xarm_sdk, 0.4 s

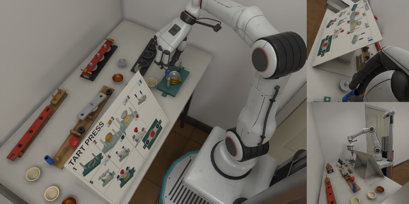R 471 -149 186, 3 5 -100, 30 95 6, 12, tips 22 50 176, 33 82 178, 9 83 177, -14 60 80, -31 59 72. Base. Camera 152 467 973, 29 -45 -84, -83 -56 2
arm.set_servo_cartesian([470.8, -149.3, 185.9, 176.6, 0.8, 162.3])
arm.set_gripper_position(74)
arm.move_thumb(21.7, 49.7, 176.3)
arm.move_index(33.5, 82.4, 178.2)
arm.move_middle(9.3, 83.5, 177.5)
arm.move_ring(-13.9, 60.2, 79.8)
arm.move_little(-31.3, 59.5, 72.5)
base.move(0.0, 0.0, 0.0)

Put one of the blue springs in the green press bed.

arm.set_servo_cartesian([463.8, -154.7, 174.5, 177.4, 0.0, 162.5])
arm.set_gripper_position(0)
arm.move_thumb(20.7, 53.7, 175.3)
arm.move_index(32.9, 79.6, 177.4)
arm.move_middle(9.1, 81.1, 176.5)
arm.move_ring(-14.1, 60.3, 80.0)
arm.move_little(-30.8, 59.3, 72.8)
base.move(-0.2, 0.1, 0.0)
